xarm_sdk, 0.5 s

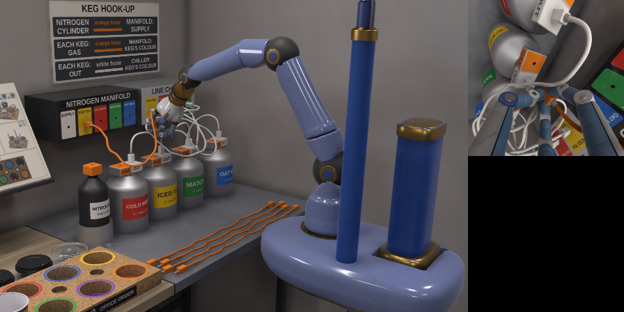R 691 14 290, 60 -5 -80, 79 -5 60, 9, tips 0 -9 143, 14 4 145, -12 5 145. Base. Camera -568 1346 702, 56 -79 -26, -81 -58 2
arm.set_servo_cartesian([690.9, 14.4, 289.6, 142.8, 0.2, 86.0])
arm.set_gripper_position(52)
arm.move_thumb(0.0, -8.9, 143.5)
arm.move_index(13.9, 4.3, 145.3)
arm.move_middle(-12.5, 5.4, 145.2)
base.move(0.0, 0.0, 0.0)

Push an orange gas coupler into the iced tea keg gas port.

arm.set_servo_cartesian([692.0, 29.9, 266.0, 142.7, 0.2, 86.0])
arm.set_gripper_position(0)
arm.move_thumb(0.0, -0.4, 138.7)
arm.move_index(-4.7, -3.1, 134.4)
arm.move_middle(5.3, -2.8, 135.1)
base.move(0.1, 0.0, 0.0)
